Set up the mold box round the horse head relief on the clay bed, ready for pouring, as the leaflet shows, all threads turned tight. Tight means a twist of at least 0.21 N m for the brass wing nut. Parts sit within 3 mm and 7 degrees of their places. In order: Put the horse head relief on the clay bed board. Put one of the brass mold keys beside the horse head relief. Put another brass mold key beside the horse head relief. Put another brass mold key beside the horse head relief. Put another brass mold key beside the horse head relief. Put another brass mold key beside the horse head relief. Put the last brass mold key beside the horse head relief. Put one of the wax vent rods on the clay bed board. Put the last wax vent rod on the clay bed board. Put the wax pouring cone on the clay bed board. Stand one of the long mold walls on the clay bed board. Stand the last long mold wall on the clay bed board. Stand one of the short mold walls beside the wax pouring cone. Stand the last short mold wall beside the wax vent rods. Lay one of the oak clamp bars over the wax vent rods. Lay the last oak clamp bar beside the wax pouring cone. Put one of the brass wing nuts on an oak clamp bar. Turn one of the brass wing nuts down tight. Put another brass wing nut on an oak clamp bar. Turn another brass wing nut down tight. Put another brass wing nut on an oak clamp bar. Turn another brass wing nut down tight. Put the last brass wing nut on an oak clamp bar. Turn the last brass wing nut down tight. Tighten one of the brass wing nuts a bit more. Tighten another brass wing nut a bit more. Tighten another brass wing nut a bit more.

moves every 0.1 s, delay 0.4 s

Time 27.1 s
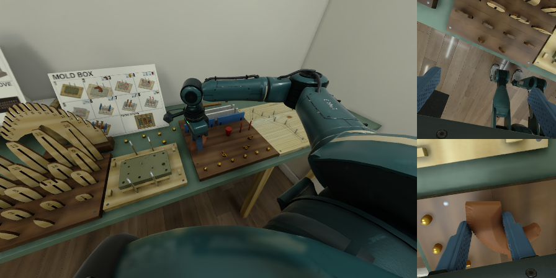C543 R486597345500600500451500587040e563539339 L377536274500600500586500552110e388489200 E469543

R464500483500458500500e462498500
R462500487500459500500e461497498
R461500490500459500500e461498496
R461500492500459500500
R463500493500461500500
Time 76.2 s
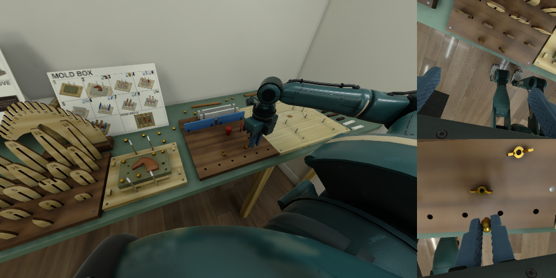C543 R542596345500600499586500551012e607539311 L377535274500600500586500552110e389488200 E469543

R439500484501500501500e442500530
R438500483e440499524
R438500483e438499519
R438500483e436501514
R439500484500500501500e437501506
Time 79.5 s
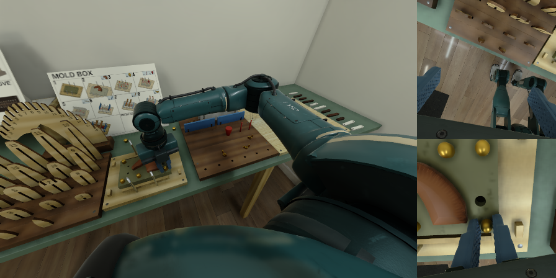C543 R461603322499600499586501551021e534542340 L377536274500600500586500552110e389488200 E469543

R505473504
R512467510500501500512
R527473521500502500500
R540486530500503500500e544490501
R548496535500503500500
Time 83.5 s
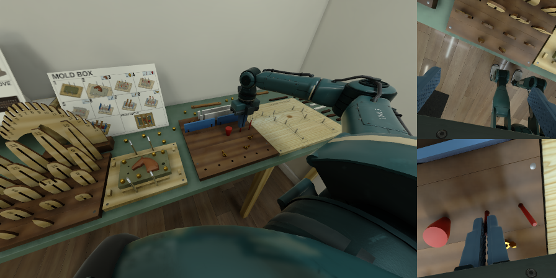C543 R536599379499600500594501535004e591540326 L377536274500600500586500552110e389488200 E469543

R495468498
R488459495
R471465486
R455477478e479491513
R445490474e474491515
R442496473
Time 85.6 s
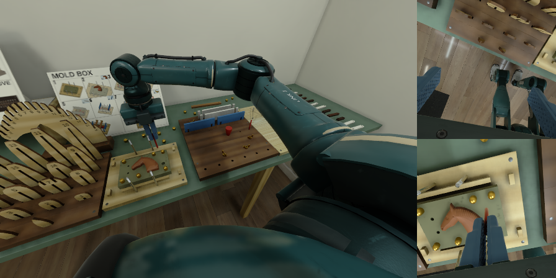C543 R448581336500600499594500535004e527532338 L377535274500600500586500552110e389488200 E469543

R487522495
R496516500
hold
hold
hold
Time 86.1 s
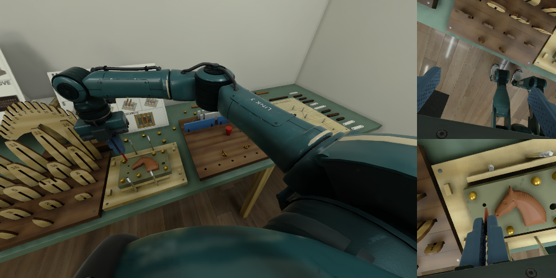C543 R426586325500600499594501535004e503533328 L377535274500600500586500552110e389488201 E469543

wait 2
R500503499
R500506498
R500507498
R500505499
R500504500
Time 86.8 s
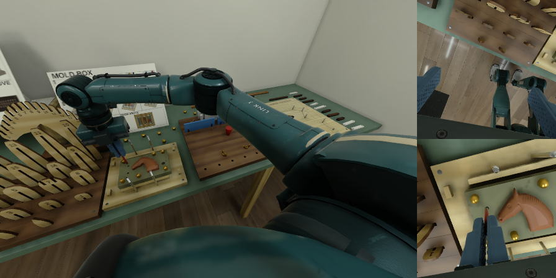C543 R426588325499600499594501535004e502535327 L377535274500600500586500552110e389488200 E469543

R500503500
R500502500
R500502500
hold
hold
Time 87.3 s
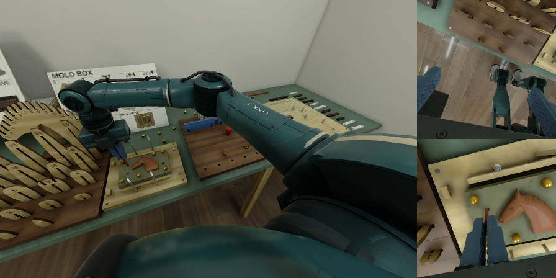C543 R426591325499600499594501535004e502536328 L377535274500600500586500552110e389488201 E469543

R500499501
R500495501
R500494501500500500500
hold
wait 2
R500499500494500499500
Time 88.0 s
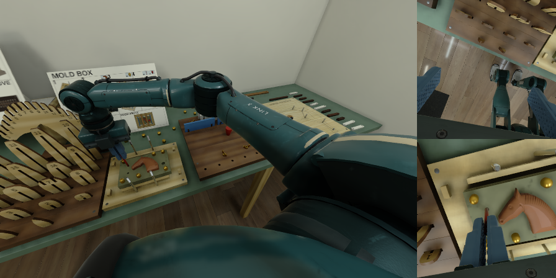C543 R426591325499600499594501535004e502536328 L377535274500600500586500552110e389488200 E469543

R500499499489500498500
R500501500491500498500
R499502500
R500503500
R500504500
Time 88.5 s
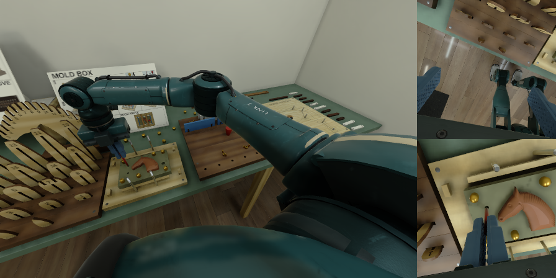C543 R426590325500600494594502534004e502536327 L377535274500600500586500552110e389488201 E469543

hold
R500501500
hold
hold
R500505500
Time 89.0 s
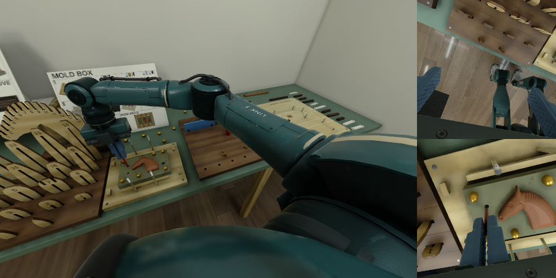C543 R426591325501599488594503534004e500538327 L377535274500600500586500552110e389488200 E469543

R500508500
R500511500
R500513500
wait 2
R500508500
R500504500e500498501
R500499500
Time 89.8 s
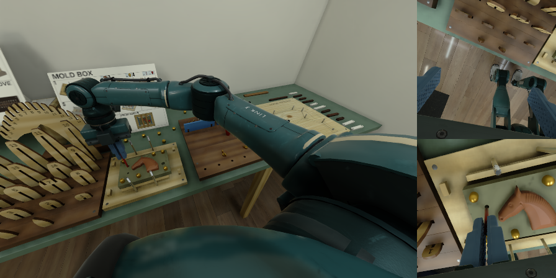C543 R425591325501599488594503534004e500539327 L377535274500600500586500552110e388488201 E469543

R500495500
R500494500
hold
hold
R500500500
hold
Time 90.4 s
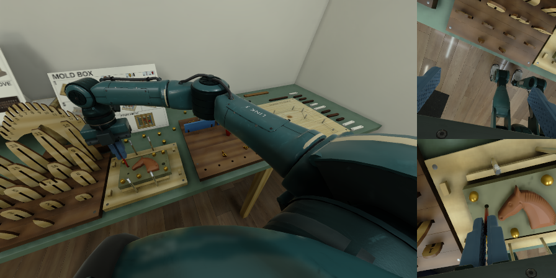C543 R426591325501599488594503534004e500538327 L377536274500600500586500552110e389488200 E469543

hold
R499500500
R499502499
R500503499
R500504500
R500504501
R500503500
hold
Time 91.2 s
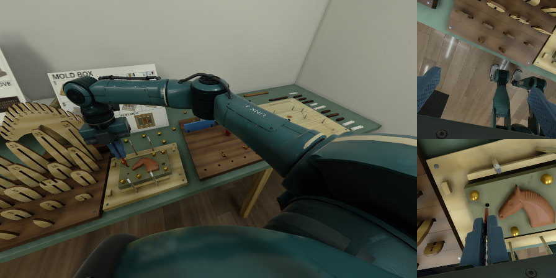C543 R425590325501599488594503534004e500538326 L377536274500600500586500552110e389488200 E469543

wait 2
R500505500
R500509499
R500511499
R500513499
hold
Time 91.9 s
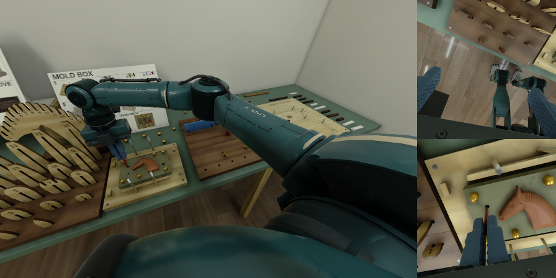C543 R425592325501599489594503534004e500538326 L377536274500600500586500552110e389488200 E469543

hold
R500508500
R500504500
R500499500
R500495500
R500494500
hold
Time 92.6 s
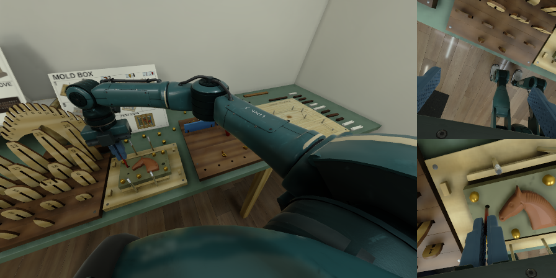C543 R425592325501599489594503534004e500539327 L377536274500600500586500552110e388489201 E469543

hold
hold
hold
R500501501
R500502501
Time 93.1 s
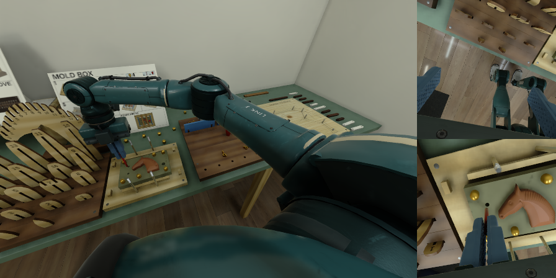C543 R425590325501599488594503534004e500538326 L377536274500600500586500552110e389488200 E469543

R500503501
R500504500
R500504500
hold
R500501500
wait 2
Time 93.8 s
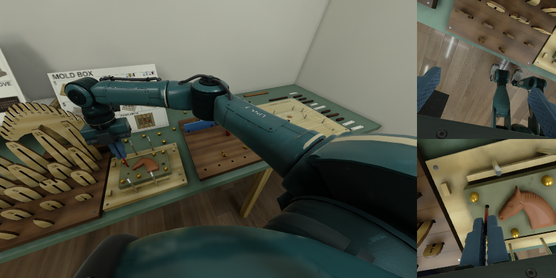C543 R425591325501599488594503534004e500538326 L377536274500600500586500552110e389488200 E469543

hold
hold
R501501500
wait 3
R500506500
R500509500
R500512500
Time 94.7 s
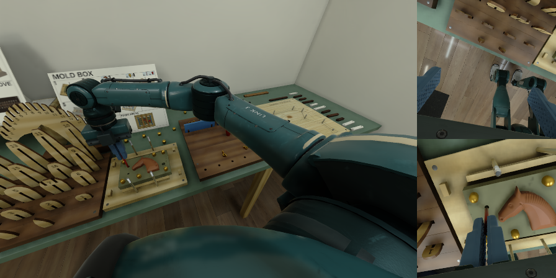C543 R426592325501599488594503534004e501539327 L377536274500600500586500552110e389488200 E469543

R500513500
R500514500
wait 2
R500509499
R500504499
R500499499
R501496500e501494501 Le501500500
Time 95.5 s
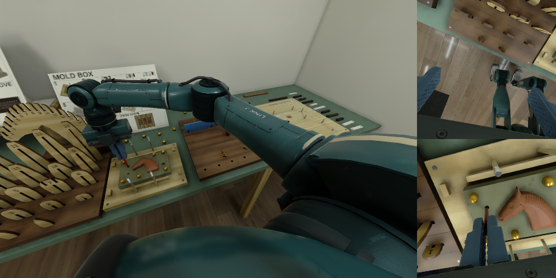C543 R425592325501599488594503534004e500539327 L377536274500600500586500552110e388489201 E469543

R501495500
hold
hold
hold
R500500499
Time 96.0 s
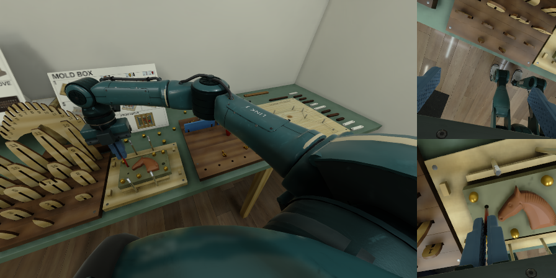C543 R426591325501599489594503534004e500538327 L377536274500600500586500552110e389488200 E469543

R501500499
R501501500
R500503500
R500504500
R500504500
hold
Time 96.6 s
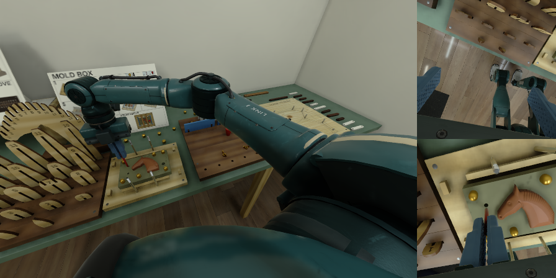C543 R426590325501599488594503534004e501537327 L377536274500600500586500552110e389488200 E469543

hold
R500505500
R500509500
R500512500
R500513500
R500514500
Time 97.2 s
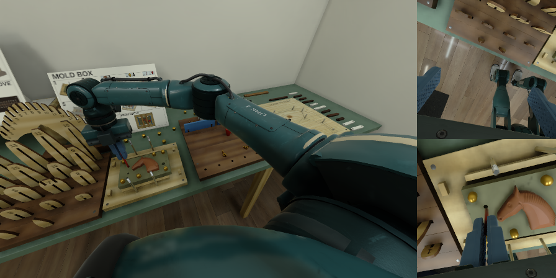C543 R426591325501599488594503534004e501538327 L377536274500600500586500552110e389488200 E469543

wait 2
R500509499
R500504499
R500499500
R500496500
R500495500
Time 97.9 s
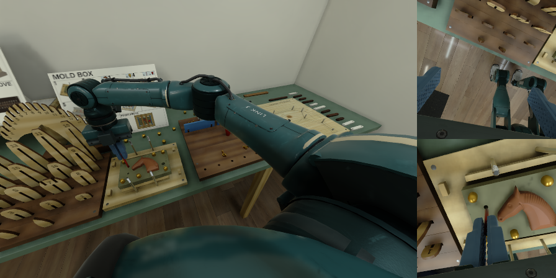C543 R426592325501599488594503534004e500538327 L377536274500600500586500552110e388488201 E469543

hold
hold
hold
R500500499
R500500498
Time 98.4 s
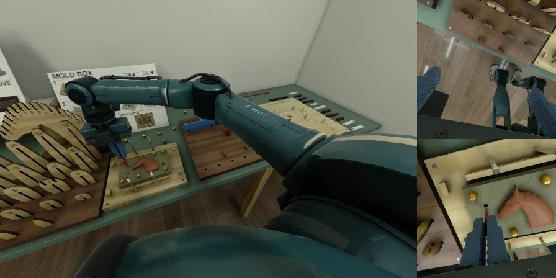C543 R426590325501599488594503534004e501538327 L377536274500600500586500552110e389488200 E469543

R500501498
R500503500
R500504500
R500504500
R500503500
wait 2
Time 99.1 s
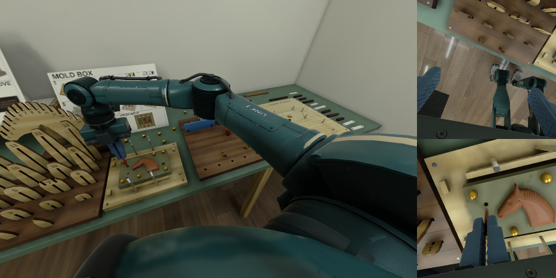C543 R426591324501599488594503534004e501538327 L377536274500600500586500552110e389488200 E469543

R500505500
R500509500
R500512500
R500513500
hold
R500514500
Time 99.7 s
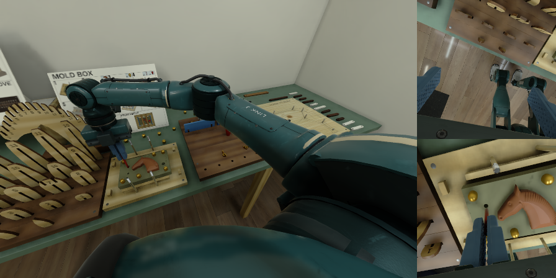C543 R426592325501599488594503534004e501538327 L377536274500600500586500552110e389488201 E469543

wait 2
R500509500
R500504500
R500499500
R500495500
hold
R500497499
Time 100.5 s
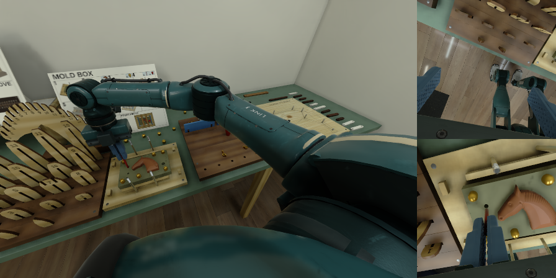C543 R426592325501599488594503534004e500539327 L377536274500600500586500552110e389488201 E469543

hold
R500500500
hold
R499500501
hold
R499502501
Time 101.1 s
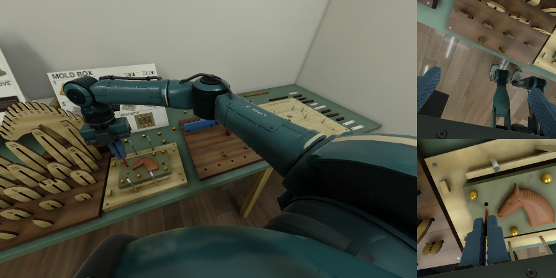C543 R426590324501599488594503534004e501538327 L377536274500600500586500552110e389488200 E469543

R499503501
R500504500
R500504500
R500503500
hold
hold
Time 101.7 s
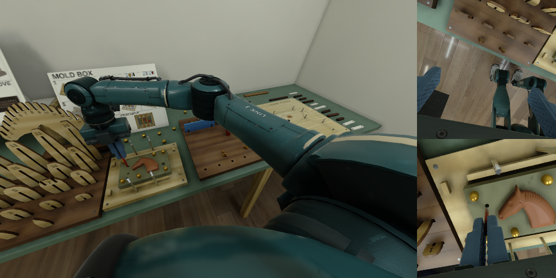C543 R425591325501599488594503534004e500538326 L377536274500600500586500552110e389488200 E469543

R500505500
R500509500
R500511500
R500513500
Re502502501
hold
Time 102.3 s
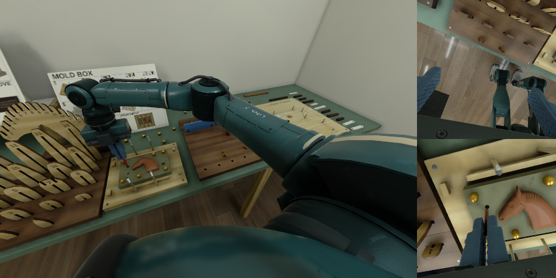C543 R425592325501599489594503534004e500539327 L377536274500600500586500552110e389488201 E469543

hold
R500509500
R500504500
R500499500
R500495500
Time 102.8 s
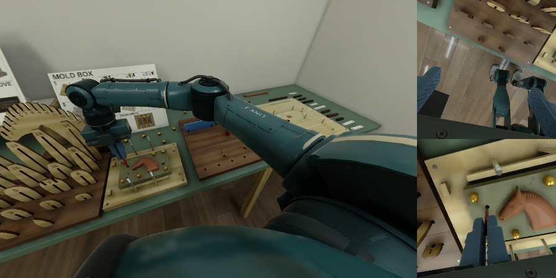C543 R425592325501599489594503534004e500539327 L377536274500600500586500552110e388488201 E469543

hold
R500497500
hold
hold
hold
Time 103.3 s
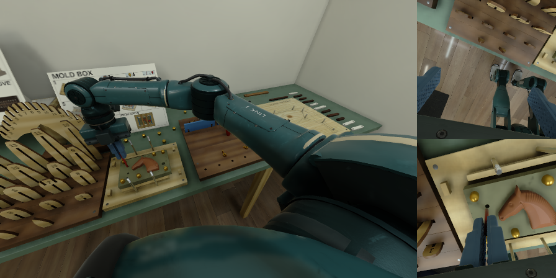C543 R425590325501599488594503534004e500538326 L377536274500600500586500552110e389488200 E469543

R501500500
R502500500
R502502501
R500503500
R500504500
R500504500
R500503500
hold
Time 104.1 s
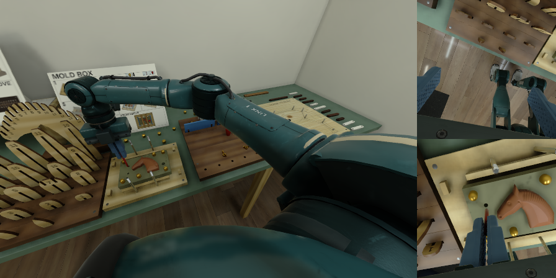C543 R426590325501599488594503534004e501538327 L377536274500600500586500552110e389488200 E469543

hold
R500505500
R500509500
R500511500
R500513500
hold
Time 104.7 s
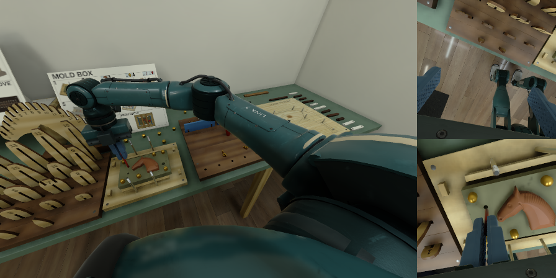C543 R426592325501599488594503534004e501539327 L377536274500600500586500552110e389488200 E469543

hold
R500509500
R500504500
R500499500
R500495500e502494500
hold
R500497500
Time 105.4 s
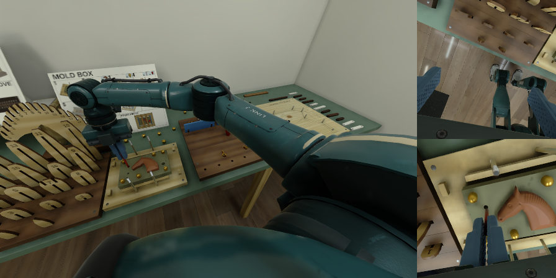C543 R426592325501599488594503534004e500539327 L377536274500600500586500552110e389488201 E469543

hold
hold
hold
hold
R500500499504500501500
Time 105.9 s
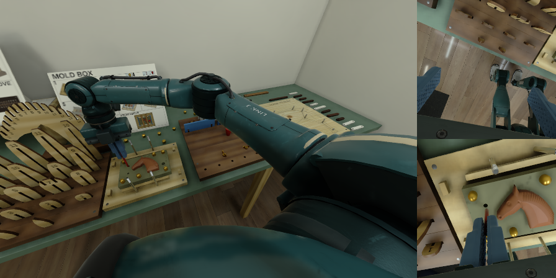C543 R426590325501599488594503534004e501537327 L377536274500600500586500552110e389488200 E469543

R500500499507500502500
R500500499509500503500
R500501500508500502500
hold
R499501500501500500500
hold
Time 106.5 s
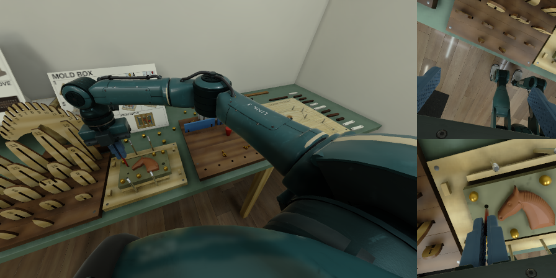C543 R426590325499600495594502535004e502537327 L377536274500600500586500552110e389488200 E469543

R500500499
hold
hold
R500501501501500500500
R501502501
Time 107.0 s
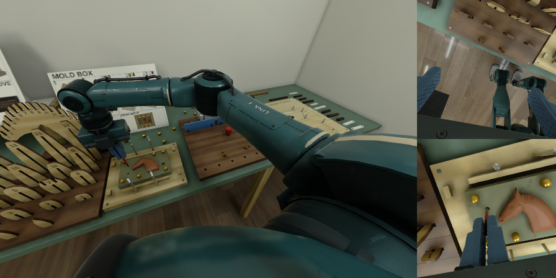C543 R426590325498600501594502535004e502536328 L377536274500600500586500552110e389488200 E469543

R501503501
R500504500
R500504500
R500504500
R500503500
hold
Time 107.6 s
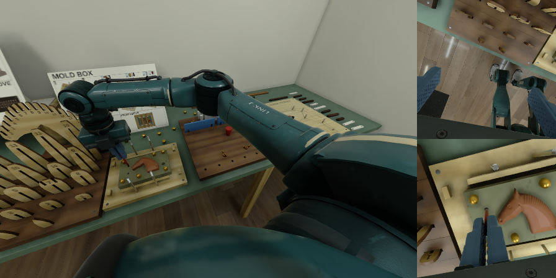C543 R426591325498600502594501535004e503536328 L377536274500600500586500552110e389488200 E469543

hold
hold
R500504500
R500508500
R500508500
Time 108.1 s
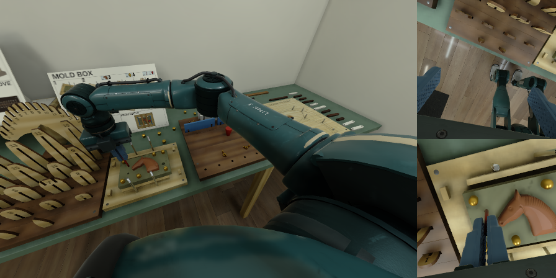C543 R426593325498600502594501535004e503537328 L377536274500600500586500552110e389488200 E469543

R500506500
hold
hold
hold
R500502500500500500512
hold
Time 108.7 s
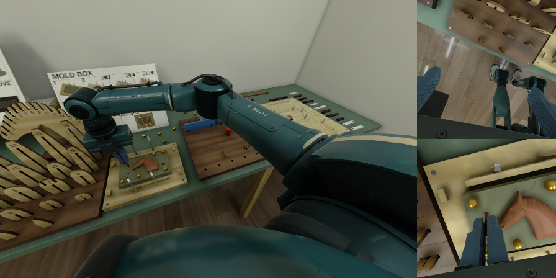C543 R426595325498600502594501535004e502538328 L377536274500600500586500552110e389488200 E469543

hold
hold
R500496500
R500489500
R502477501
R505464502e505478502
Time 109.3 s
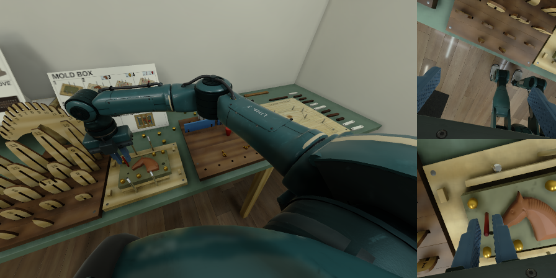C543 R426596325498600502594501535016e503538328 L377536274500600500586500552110e389488200 E469543

R516459507500500500520
R532465516
R547478523
R554489526499500499500
R557498526e556500518
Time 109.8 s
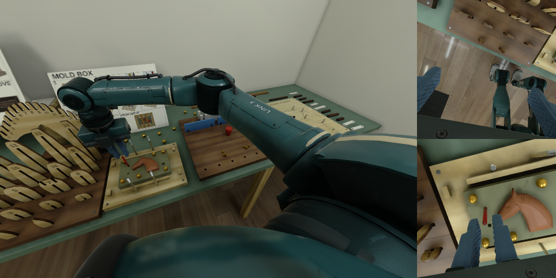C543 R427587325498600502594501535016e504534329 L377536274500600500586500552110e389488200 E469543

R557501527e558501514
R557501527e556501509
R558501527499500499500
R558501527
R557500527
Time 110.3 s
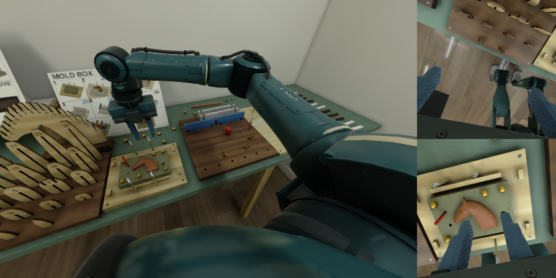C543 R450576336498600502594501535036e526529338 L377536274500600500586500552110e389488200 E469543

R556500526
R556500526499500499500e546503491
R556500526e544501488
R557500527
R557500527
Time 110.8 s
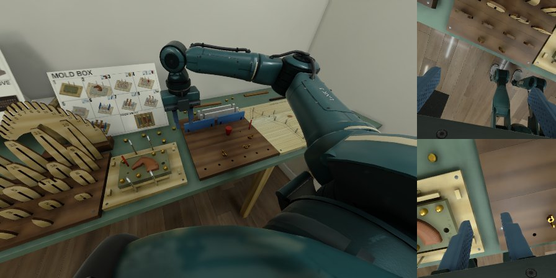C543 R480576351498600501594501535036e555530340 L377535274500600500586500552110e389488200 E469543

R556500527
R556500527
R557500527499500499500
R555502526
R553506525e518500487
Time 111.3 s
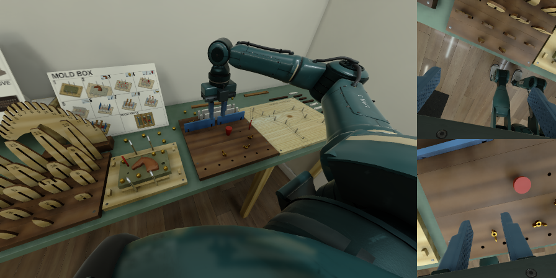C543 R510576365498600501594501535036e579533333 L377535274500600500586500552110e389488200 E469543

R545513521
R531521515
R518528508
R508529504
R503522501
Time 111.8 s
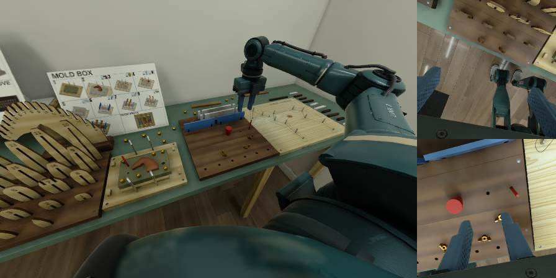C543 R539577379499600500594501535036e592534326 L377535274500600500586500552110e389488200 E469543

hold
R500502500
hold
hold
R500510500500500500494e500497500 Le498496499
